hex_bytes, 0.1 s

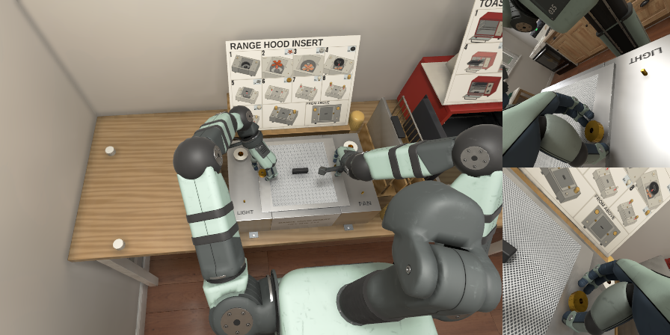R 286 831 466, 1 100 0, 16 0 99, 36, tips 13 14 105, 20 63 105, 6 62 105, -8 35 52. L 45 829 444, 0 100 -1, -77 1 64, 36, tips 13 -15 105, 20 -65 105, 5 -63 106, -9 -34 54. Base. Camera 975, 1 87 49, 100 -1 0

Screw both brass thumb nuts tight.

8067FE80A7F37FD5AC8E98008008008008008008008008008007FF8108017F78028018025A58F9800800800800800800800800800800800800800800800
